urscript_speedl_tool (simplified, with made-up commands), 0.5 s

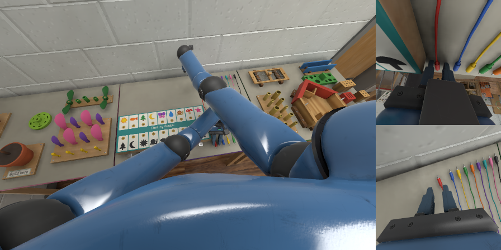R 40 658 722, 25 89 38, 96 -27 -3, 23. L 161 751 276, 0 86 -50, 100 0 0, 23. Base. Camera 769, 0 89 46, 100 0 0

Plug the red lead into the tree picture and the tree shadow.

right: speedl(in_tool([0.001, 0.001, 0.001, 0.00, 0.00, 0.00]), a=5)
right: rq_move(193)
left: speedl(in_tool([0.000, 0.000, -0.001, 0.00, 0.00, 0.00]), a=5)
left: rq_move(255)
set_base([0.000, 0.000, 0.000])
